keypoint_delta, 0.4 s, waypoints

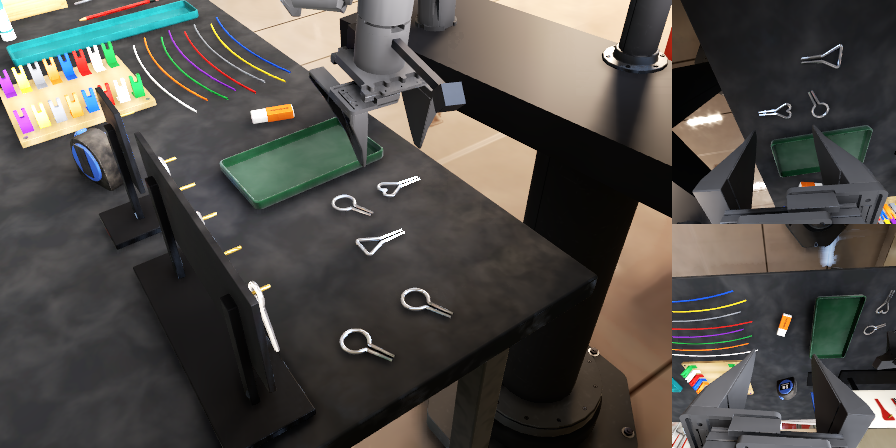R -82 287 795, -18 98 -11, 42 -2 -91, 75. L 43 393 592, -10 99 10, -87 -4 -48, 75. Camera 453, -4 65 76, 100 5 0

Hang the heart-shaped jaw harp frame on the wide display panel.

R500500500500500500500500500 L509537500513505498514496497
